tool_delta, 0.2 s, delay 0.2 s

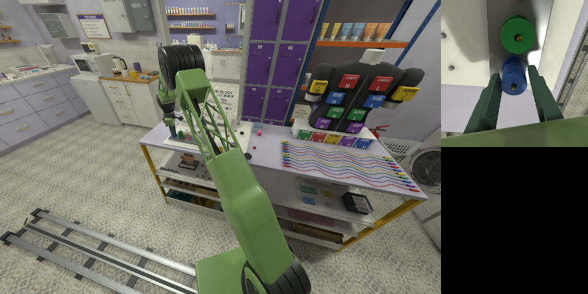R -333 598 868, 0 100 1, 6 1 -100, 38. Base. Head -16 40. Camera 1495, 0 64 77, 100 0 0

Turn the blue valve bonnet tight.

R500500500500501425500 B500500500 E500500
